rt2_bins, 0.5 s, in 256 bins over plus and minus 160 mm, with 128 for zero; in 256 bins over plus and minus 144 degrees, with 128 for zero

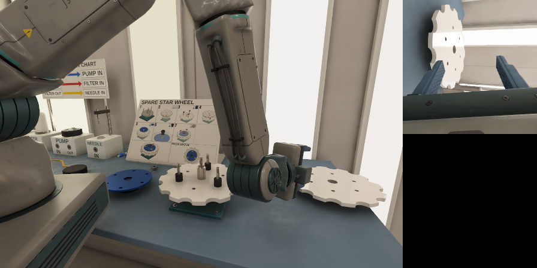R 166 -593 981, 63 -75 -21, 14 -16 98, 78. Base. Camera -269 -328 1172, 97 -5 -23, -6 -100 -2

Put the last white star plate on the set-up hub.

0 125 96 83 128 128 128 74 128 128 128
